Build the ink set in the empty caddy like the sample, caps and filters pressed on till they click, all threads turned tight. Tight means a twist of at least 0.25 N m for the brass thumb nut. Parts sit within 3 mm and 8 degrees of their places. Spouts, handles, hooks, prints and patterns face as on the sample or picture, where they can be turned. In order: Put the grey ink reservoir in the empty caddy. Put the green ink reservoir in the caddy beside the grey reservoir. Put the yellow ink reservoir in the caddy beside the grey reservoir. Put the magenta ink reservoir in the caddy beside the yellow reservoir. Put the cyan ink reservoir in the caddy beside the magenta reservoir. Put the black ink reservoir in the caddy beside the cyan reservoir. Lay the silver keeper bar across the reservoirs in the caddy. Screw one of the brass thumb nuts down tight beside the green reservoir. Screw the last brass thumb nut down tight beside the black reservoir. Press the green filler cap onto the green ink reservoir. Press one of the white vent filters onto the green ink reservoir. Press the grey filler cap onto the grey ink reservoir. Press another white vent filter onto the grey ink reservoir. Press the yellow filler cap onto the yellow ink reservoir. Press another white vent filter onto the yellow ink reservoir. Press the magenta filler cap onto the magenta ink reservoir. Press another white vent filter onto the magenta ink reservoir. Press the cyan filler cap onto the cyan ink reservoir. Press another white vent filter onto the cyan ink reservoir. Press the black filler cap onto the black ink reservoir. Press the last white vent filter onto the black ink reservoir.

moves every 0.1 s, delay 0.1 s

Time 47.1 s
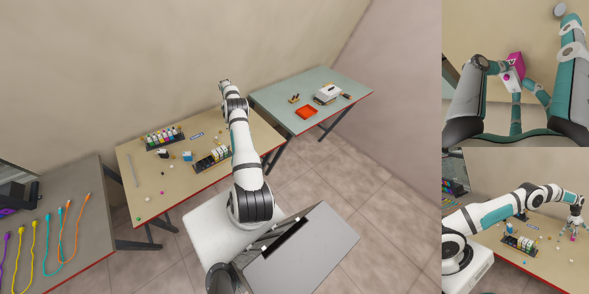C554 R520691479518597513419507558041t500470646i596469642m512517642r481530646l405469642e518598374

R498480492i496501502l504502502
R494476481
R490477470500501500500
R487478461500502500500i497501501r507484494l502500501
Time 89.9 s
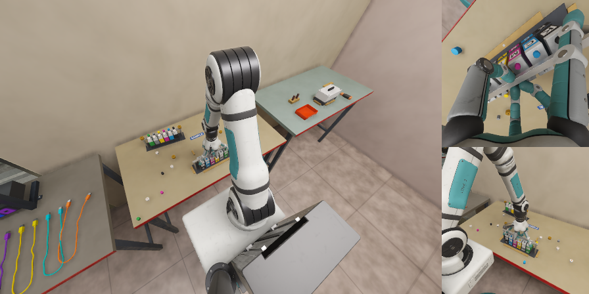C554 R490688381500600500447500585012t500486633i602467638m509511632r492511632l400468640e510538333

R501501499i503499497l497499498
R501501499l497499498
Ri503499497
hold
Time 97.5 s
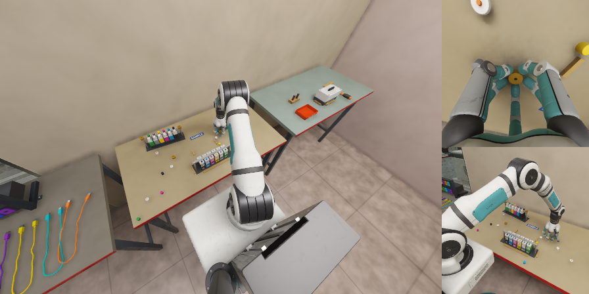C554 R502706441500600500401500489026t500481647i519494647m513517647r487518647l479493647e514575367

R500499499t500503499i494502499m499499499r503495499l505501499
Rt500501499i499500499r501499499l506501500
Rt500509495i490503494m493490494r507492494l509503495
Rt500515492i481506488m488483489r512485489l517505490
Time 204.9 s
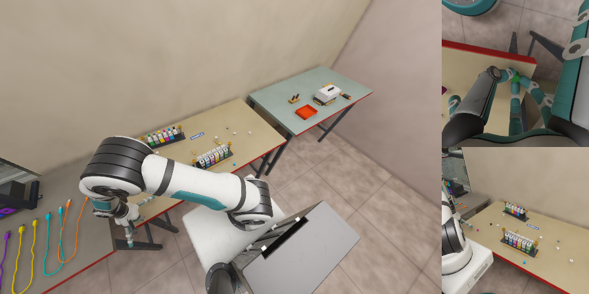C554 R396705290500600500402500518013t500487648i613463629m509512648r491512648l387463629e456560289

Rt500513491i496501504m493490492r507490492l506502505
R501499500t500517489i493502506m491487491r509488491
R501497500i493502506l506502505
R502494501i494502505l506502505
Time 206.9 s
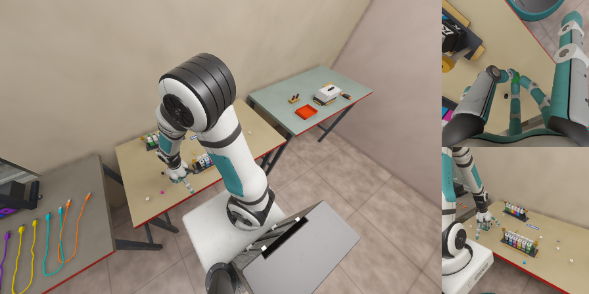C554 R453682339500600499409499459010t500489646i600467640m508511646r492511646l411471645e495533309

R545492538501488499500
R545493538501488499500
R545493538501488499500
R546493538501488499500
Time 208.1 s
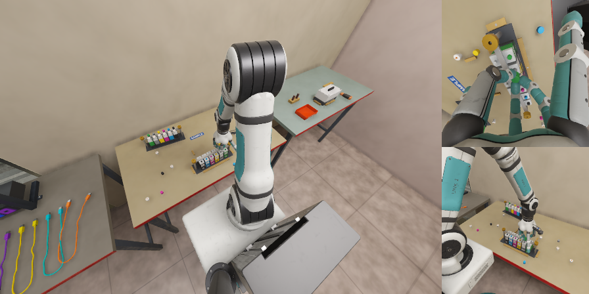C554 R507678386499600500435499424010t500489646i600467640m508511646r492511646l411471645e520533326

R509501508
R505501503
hold
R501499500501500500500
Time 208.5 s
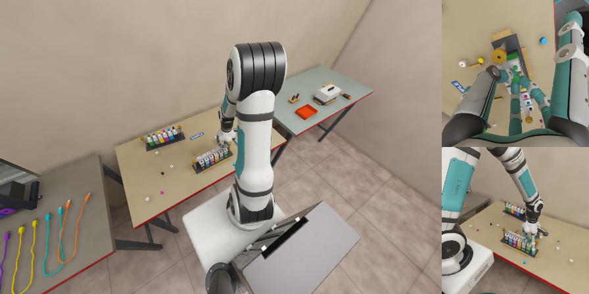C554 R510678388500600500436500423010t500489646i600467640m508511646r492511646l411471645e520534328

hold
Rm490489492
hold
hold
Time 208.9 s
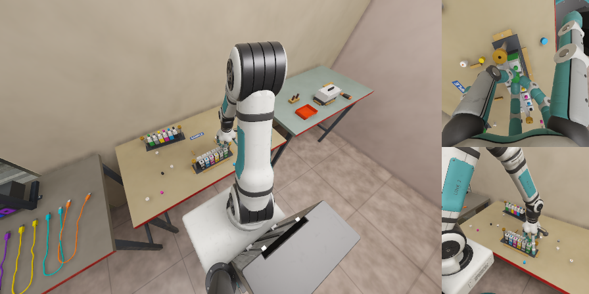C554 R510678389500600500436500423010t500489646i600467640m508511646r492511646l411471645e520534328

R500499499
hold
R500500499
hold
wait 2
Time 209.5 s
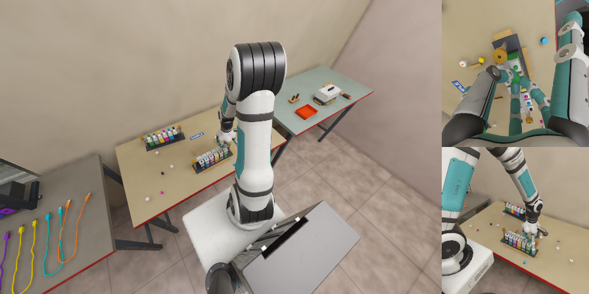C554 R510678389500600500436500423010t500489646i600467640m508511646r492511646l411471645e520534328

R501500499
R501501499
R501504499
R502506500
R502508500
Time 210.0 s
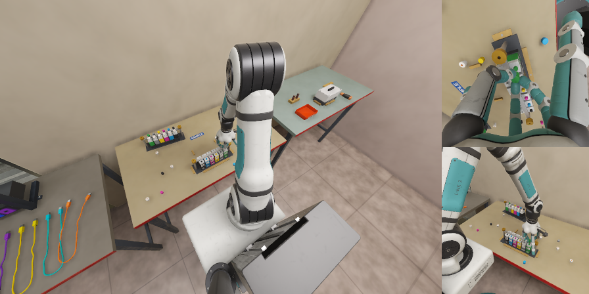C554 R510680389500600500436500423010t500489646i600467640m508511646r492511646l411471645e520535330

R502510499
R501509499
R501507499
R500505499
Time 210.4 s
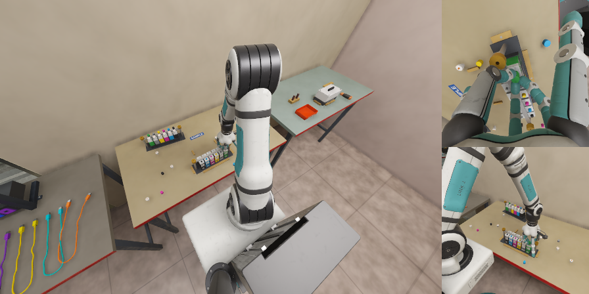C554 R510684389500600500436500423010t500489646i600467640m508511646r492511646l411471645e520536332

hold
R501500499
R501500499
Rm491488491
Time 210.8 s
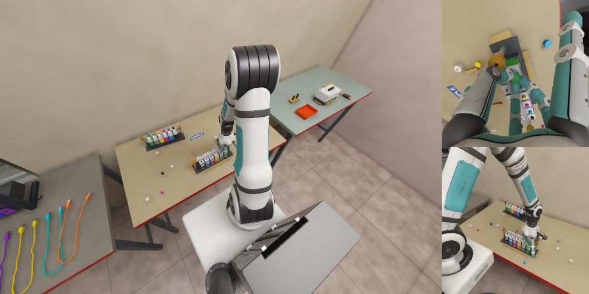C554 R510685389500600500436500423010t500489646i600467640m508511646r492511646l411471645e520537334

hold
Rt500517489m489486489r511486490
R501502499t500520487m488484488r512485488
R501504499m488484487
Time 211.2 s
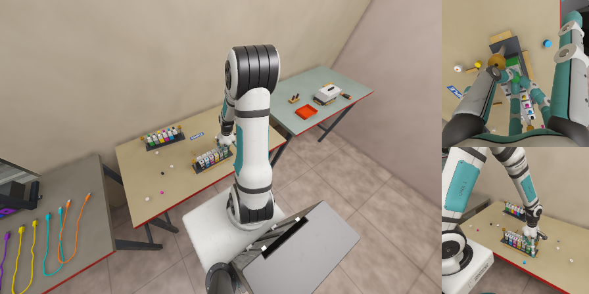C554 R510685389500600500436500423010t500489646i600467640m508511646r492511646l411471645e520537334

R501507499t500520486
R501511499r512484488
R501513499t500521485
R501514499499500500500
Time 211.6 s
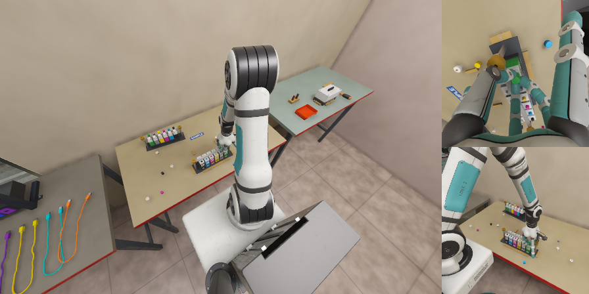C554 R510686389500600501436500423009t500489645i600467640m508511645r492511645l411471645e519538336

R501515499
R501515499
R501515499
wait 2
R501509499t500510494m493492495r506491495
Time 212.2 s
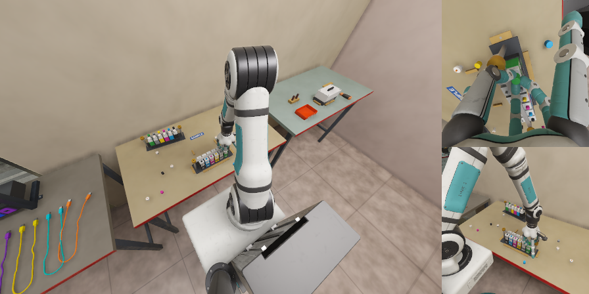C554 R510686390499600501436500423009t500490644i600467640m509511645r492512645l411471645e519538337

R501503499t500499500m500499500r500499500
R501500499m501500500r500501500
R501497499m500500499
Rt500500499m500500499r500500499
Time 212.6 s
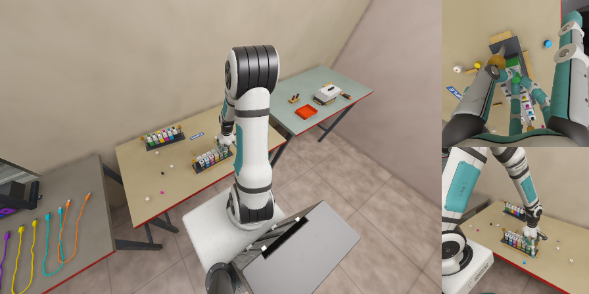C554 R510685389500600500436500423013t500487645i600467640m510512646r491513646l411471645e520537334

Rt500499499m500500499r500500499
R500498499t500495500i501500499m503504500r498503500l498500499
Rt500488501i507498495m506509501r494508500l488496493
R501498499t500485502i510497492m507511502r492511501l482495489
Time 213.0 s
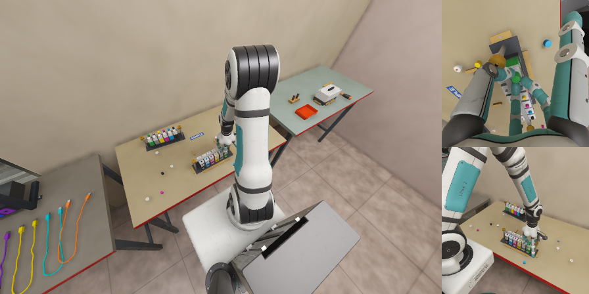C554 R510685389500600500436500423018t500485644i600468640m511514645r490515645l410471645e520537334

R501496500t500484502r494508501l482494488
R501489501t500484503l488496491
R500481505500502500500t500485503i506498494l493498494
R495478518500507500500t500487503i507498494
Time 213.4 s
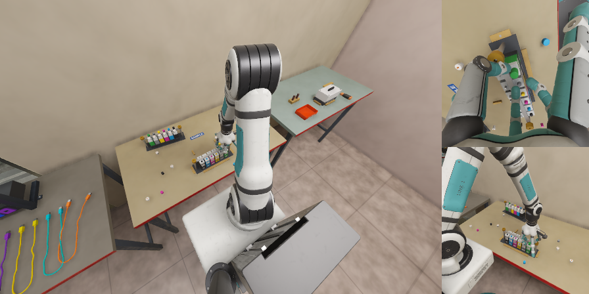C554 R510682388500600500436500423041t500473645i607465635m517523647r484524646l390464632e520536332

R488479532500513500500l497499497
R483486542500517500500t500503500i503499498
R481494547500520500500t500508500i503499497
R480503548500521500500i501499499l497499497
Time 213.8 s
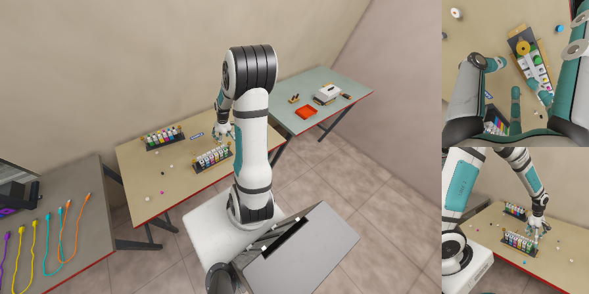C554 R504675403500600500421500438047t500465647i611464631m518524647r483524646l390464631e518537333

R480510547501520500500t500504500
R482520543501518501500
R485528536501515501500
R492534522501509500500
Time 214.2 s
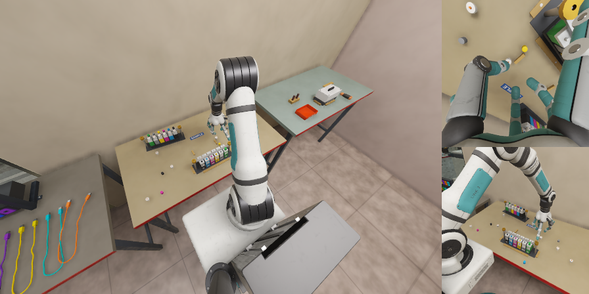C554 R494683424500600499406500466043t500470647i613463629m518524647r483524646l389464631e512552351

R497534508501504500500
R500526500
R501517498
R501509499
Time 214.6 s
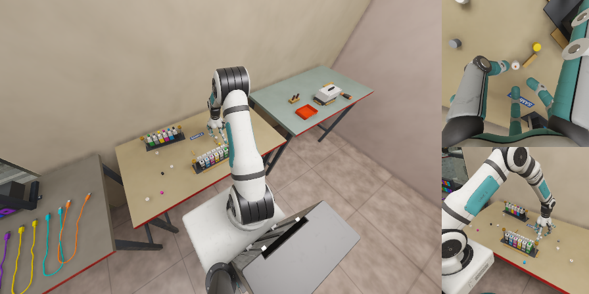C554 R493694426500600500405500469043t500470647i613463629m518524647r483524646l389464631e511559356

R501504499
hold
R501500499
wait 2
R500502499t500505500m497497500r501498501
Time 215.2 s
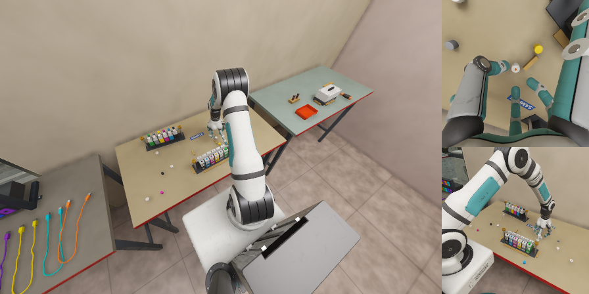C554 R494696427500600500405500469043t500470647i613463629m518524647r483524646l389464631e511560357

R500504499t500506500m497496500r502496501
R500508499t500506500m497495500r502496500
R501512499t500506500m497495500r503495500
R501515499t500506500m497495500r504495500
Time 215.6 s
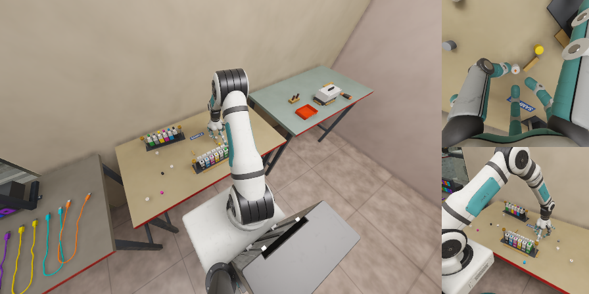C554 R493699426500600500405500469033t500476647i613463629m515520647r485520647l389464631e510563359

R501514500t500506500m496495500r504495500
R500510500t500506499m496495499r504495499
R500506499t500506499m496495499r504495499
Rt500506500m496495500r503495500
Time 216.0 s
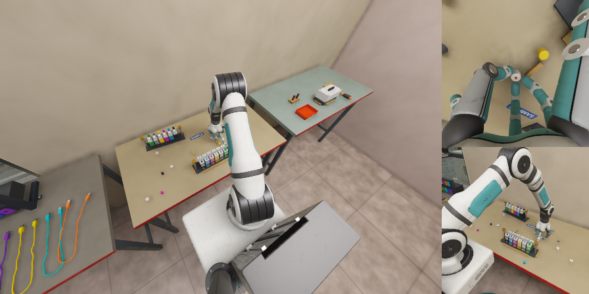C554 R494704427500600500405500469021t500483647i613463629m511515647r489516647l389464631e510565360

Rt500499500m500501500r503496500
Rt500503498m499498499r501498499l498500498
Rt500510494i498501502m495493495r505494495l501500500
Rt500517490i495502505m492489492r508490492l504501503
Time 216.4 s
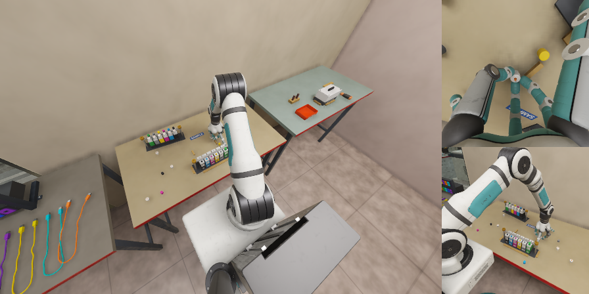C554 R493705427500600500405500469015t500484647i613463629m509513646r491512647l389464631e510566361

Rt500518489i493503506m491488491r509488491l506502505
R501499499i493503506l505502504
R501497499t500516490i494502505m492488492l503501502
R501493499i494502505l502500501
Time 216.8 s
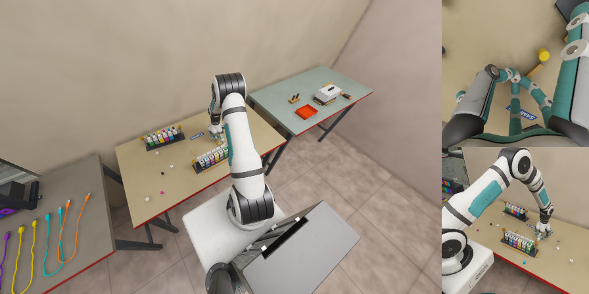C554 R493705427500600500405500469012t500487646i606466635m508512646r491512646l398467638e510566361

R501486499i494502504
R501477499i497501502
R500464499
R501453498i497501502l496499498
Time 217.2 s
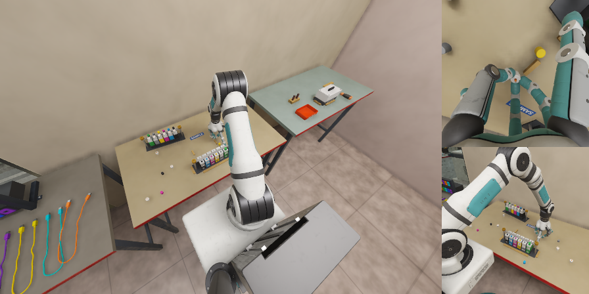C554 R494698426500600500405500469012t500487646i600468640m508512646r491512646l404468642e511559356

R502449494
R505450489499501500500
R508456478499502500500
R512464468500503500500m493487492r509489492l501501501
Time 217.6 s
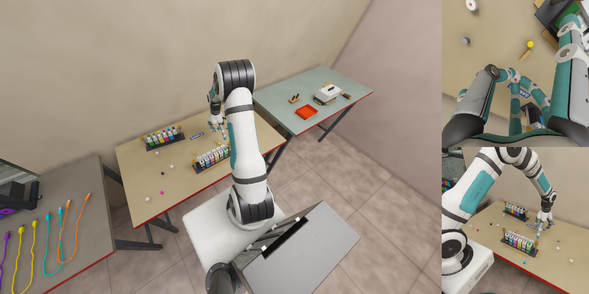C554 R495679424500600500405500469012t500487646i597469642m508512646r491512646l401468641e513550348

R516482459500503500500
R517499454499503500500
R516512457499503500500i499500500l500500499
R513517465
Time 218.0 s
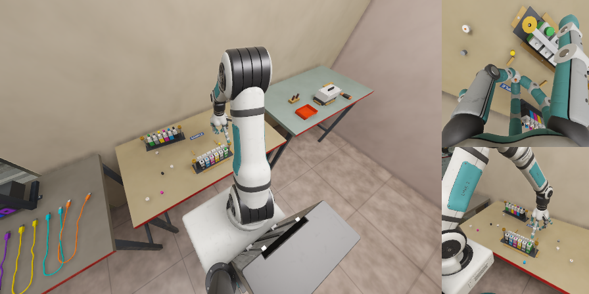C554 R501670408500600500404500474013t500487646i597469642m509512646r492512646l402468641e517538335

R510516474
R507511483500501500500i497501502
R504506490
R502503495
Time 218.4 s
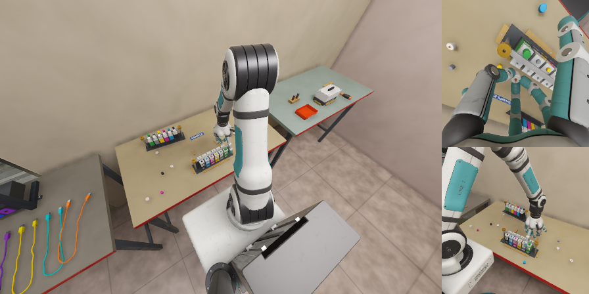C554 R505677397500600500403500476013t500487646i595469642m509512646r492512646l405469643e518536332

hold
R501499499i500500499
hold
R501499499
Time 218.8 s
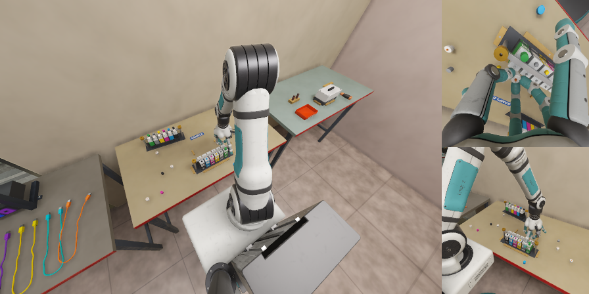C554 R505678395500600500403500476013t500487646i592470644m509512646r492512646l405469643e518536332

Ri497501501
R501500499
R501502500
R501504500
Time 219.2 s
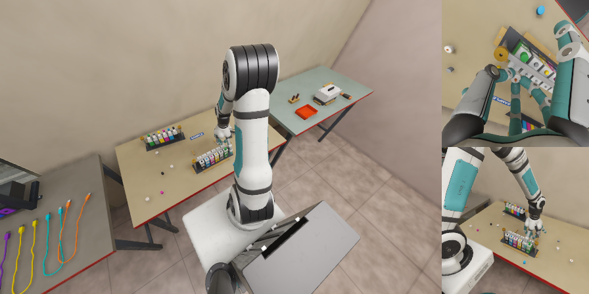C554 R506678395500600500403500476013t500487646i590471645m509512646r492512646l405469643e518536332

R501506501
R501508500
R501509500
R501509499
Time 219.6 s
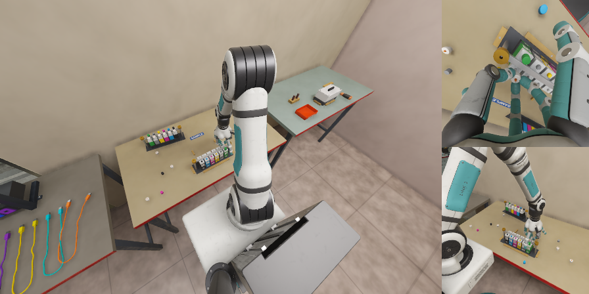C554 R506681396500600500403500476013t500487646i590471645m509512646r492512646l405469643e518538334

R501508499
R501505499
R501502499
hold
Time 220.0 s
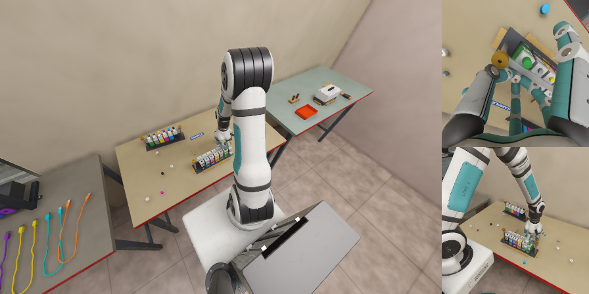C554 R506684396500600500403500476012t500487646i590471645m509512646r492512646l405469643e518539337

hold
R500503499499500500500t501520487m489484488r511485488
R500506499m489483488r511484488
R501509499t501521486
R501512499t501521486
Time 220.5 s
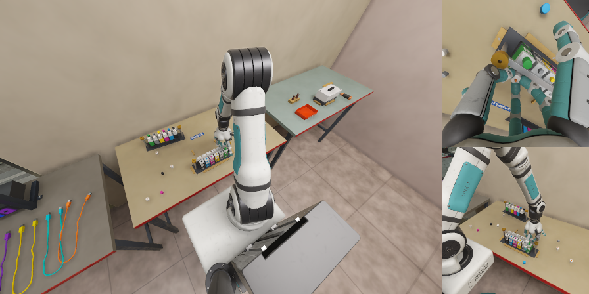C554 R506685396500600500403500476012t500487646i590471645m509511645r492511645l405469643e517540338

R501514499m488484488
R500516499
R500517499
R501517498
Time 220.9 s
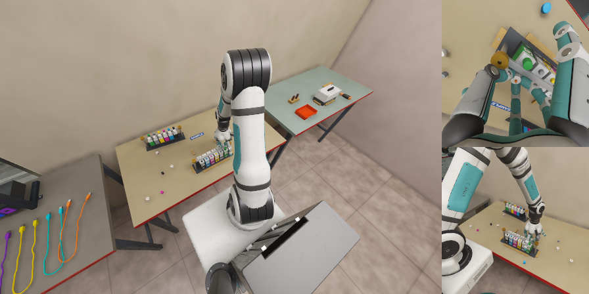C554 R505686397500600500403500476011t500487645i590471645m509511645r493511645l405469643e517540340

R501517498
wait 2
R501510498t500512494m494492496r505492496l497499498
R501504498t500501500m500499500r500499500l499500500
R501501498t500499500m500501500r500501500
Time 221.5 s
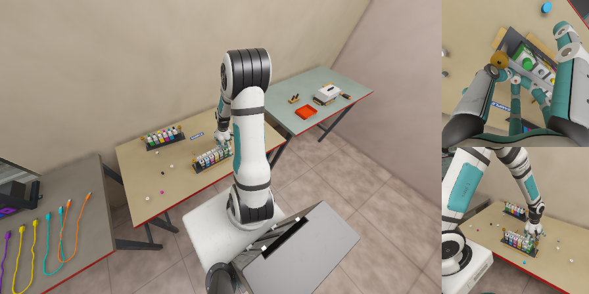C554 R505685397500600500403500476012t500486646i590471645m509511645r492511645l406470644e517540339

R501498498
R501498499t500500499m500500499r500500499
Rt500499499i502500499m501501499r500501499
Rt500494499i505498497m503504500r497504500l496498497
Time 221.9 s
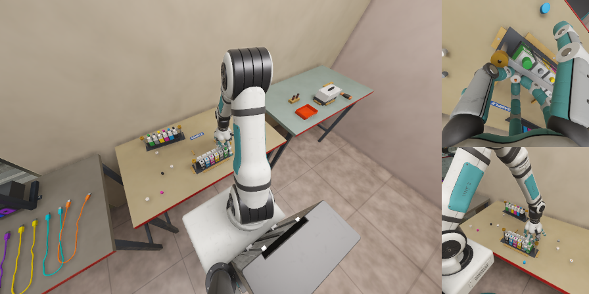C554 R506685396500600499403500476016t500484646i590471645m510513645r491513645l405470643e517540337

R501498499t500488500i512496493m507510501r493509501l490496493
R501497499t500485501i513496492m506509502r493509502l488496491
R502495499t500484502i515495490l488496491
R503489500500499500500t500485503i512496492l492497493
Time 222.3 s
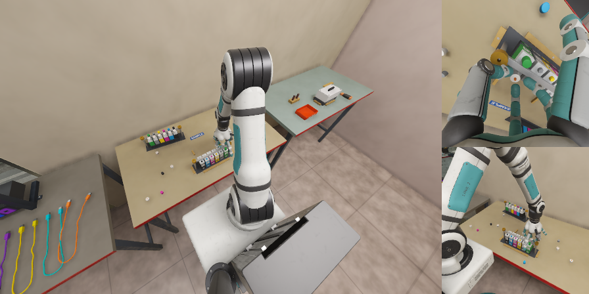C554 R505684396500600499403500476031t500479643i599468639m515520645r486520645l397466637e518539337

R504483504500498500500t500486504i509497493l493498494
R506485520500492500500t500489504
R508493538500486500500t500497502
R509503549500482500500t500506500
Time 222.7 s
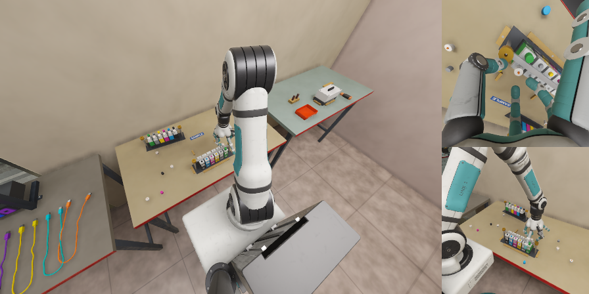C554 R506678402500600500405500468045t500463647i612464630m517522646r484522646l388464630e518540338

R509511552500481500500t500508499i501500499
R509516551500482500500
R509518550501482500500
R509519549501483501500t500502500
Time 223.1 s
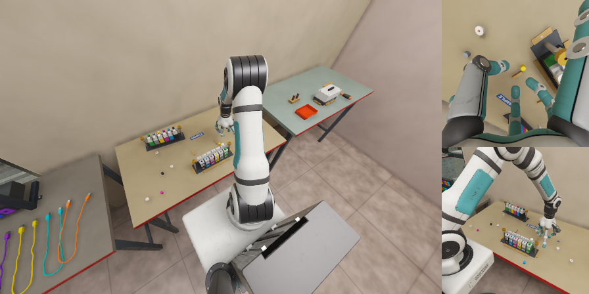C554 R510684424500600499418500443040t500471647i613464629m517522646r484522646l388464630e519553353

R509520548501485500500t500501500
R508521545501487500500
R506519539501489500500
R505514528501493500500
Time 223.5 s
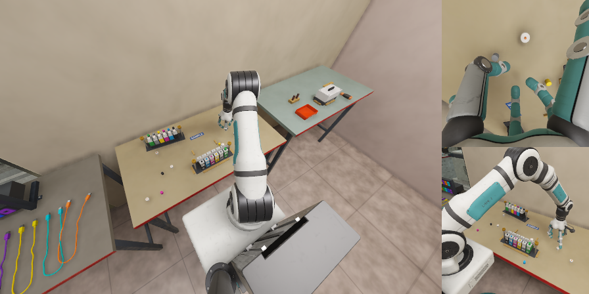C554 R513692442500600499431499428040t500472647i613464629m517522646r484522646l388464630e520566363

R504509518501497500500
R502505509
R501502503
R500500501
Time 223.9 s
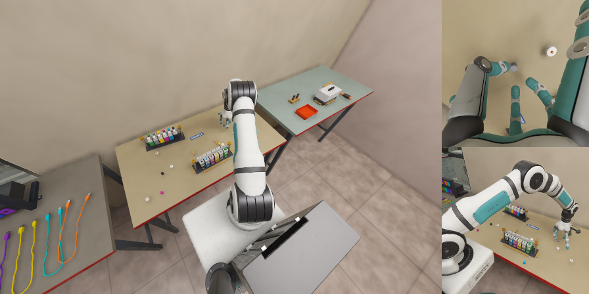C554 R514697451500600499436499423040t500472647i613464629m517522646r484522646l388464630e521576368

hold
hold
hold
R500501498t500504500m498498500r502498500
R500503499t500505500m497497500r502496500
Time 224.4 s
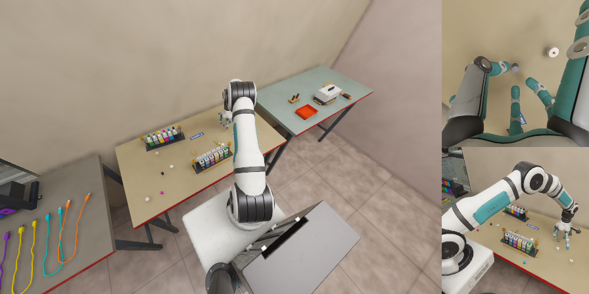C554 R514697452500600499436500423040t500472647i613464629m517522646r484522646l388464630e521577368

R500508499t500505500r502496500
R500512499t500505500m497497500r503496500
R500514499t500505500m498497500r503496500
R500513499t500505500m498496500r503496500
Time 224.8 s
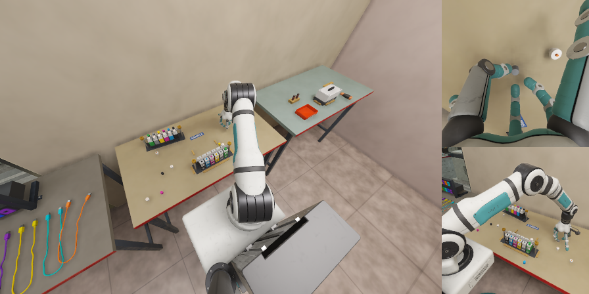C554 R514701452500600499436499423030t500478647i613464629m514520646r486519646l388464630e521579369

R500510498t500505500m498496500r503496500
R500505499t500505500m497496500r503496500
R500502499t500505500m497496500r503496500
Rt500505500m497496500r503496500
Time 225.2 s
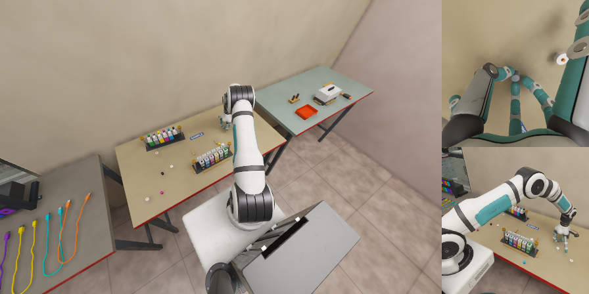C554 R514706452500600499436500423018t500485647i613464629m511515647r490514647l388464630e521582370

Rt500505500m497496500r503496500
Rt500500499m497496500r500499500
Rt500505497i499500501m498497498r503496497
Rt500512493i496501504m494493494r506491494l502501502
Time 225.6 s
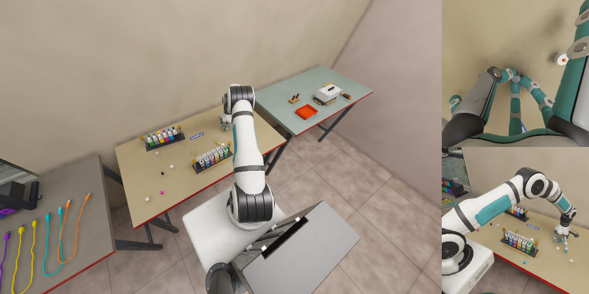C554 R514706452500600499436500423013t500486647i613464629m509512648r491512648l388464630e521582370

R501499499t500514492i494502505m494492493r508490493l506502505
R501497499i494502505l508502506
R500494499i494502505l506502505
R500487498i494502505l506502505
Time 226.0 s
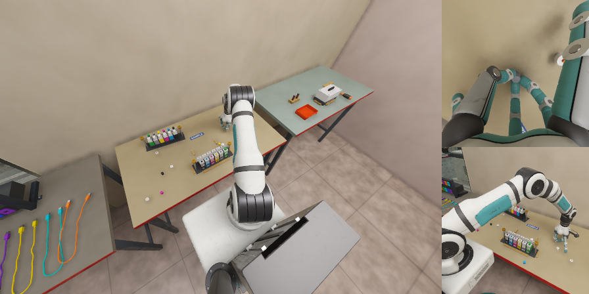C554 R514705452500600499436500423011t500489646i607465634m509512646r492511647l394466635e521582370

R499479495i494502505l506502504
R497470483i494502504l506502504
R495464470i494502504l504501503
R493465459t500511494l506502503
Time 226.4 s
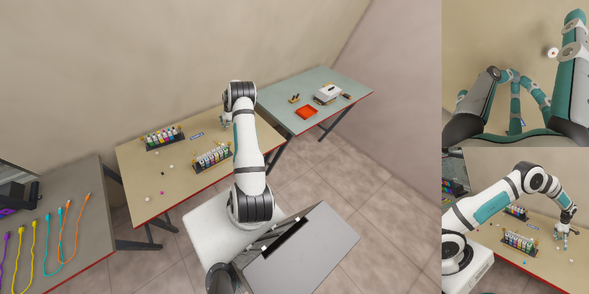C554 R514698449500600499436500423011t500489646i601467639m509512646r492511647l400468640e521574367

R491470452t500513492i495501503m493491493r508489492l504501503
R490475448500499500500t500514491m492489493r509488491l502500501
R491479447t500516490m491488492r510487490l502500501
R491482446i498501501l497499498
